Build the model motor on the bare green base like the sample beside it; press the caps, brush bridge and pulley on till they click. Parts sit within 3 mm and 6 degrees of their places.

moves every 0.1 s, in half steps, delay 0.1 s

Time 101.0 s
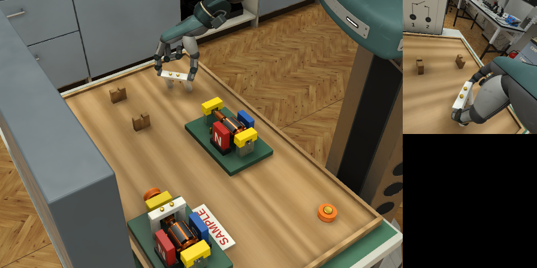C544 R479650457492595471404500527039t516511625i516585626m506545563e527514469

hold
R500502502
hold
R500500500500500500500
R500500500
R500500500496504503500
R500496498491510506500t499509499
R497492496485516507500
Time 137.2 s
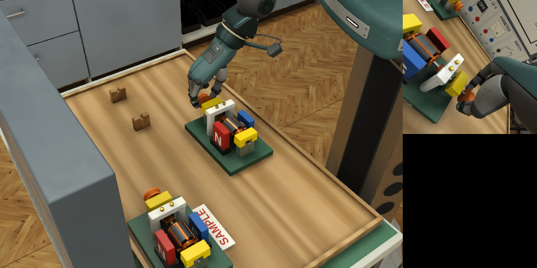C544 R496652434492599512418500443014t515527625i515567625m507545564e533512452

R502500498t501506499i501494499m500500501
R505500495498500500500
R505500493m500499502
R505500493
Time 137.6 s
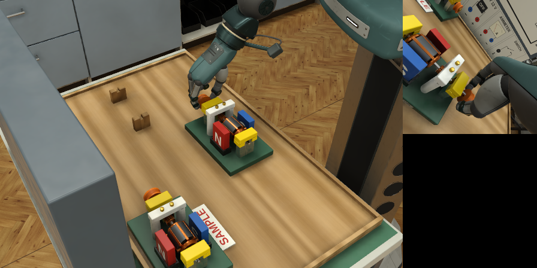C544 R496652434492599511417500444014t515527625i515567626m507545564e533512452

R505500493500500498500t502507498i501493498
hold
Rt502508498i501492498
Rt502509498i501491498m500500499
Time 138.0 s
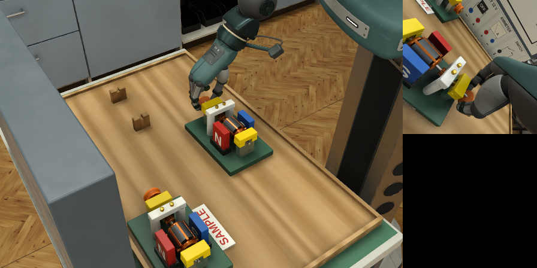C544 R496652433493599511417500444014t514527624i515567625m507544565e533512451

Rt502512497i501488497
R503498495t503518495i502482495
R506498491498498500500t504522493i503479493
R510498486m500501499
